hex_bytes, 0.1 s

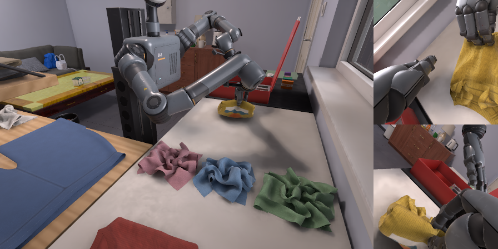R 235 346 862, 3 97 24, 13 -24 96, 0, tips 17 44 120, 25 59 124, 6 58 124, -13 53 121. L 258 309 1057, -1 100 0, -78 -1 63, 28, tips 58 -103 74, 33 -143 97, 6 -153 102, -22 -144 97. Base. Camera 1199, 0 47 88, 100 0 0

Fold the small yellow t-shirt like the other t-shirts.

7FF84A7858317F97FFFFF800800800800800800800800800800800800800800800800800800B5E800800800800800800800800800800800800800800800
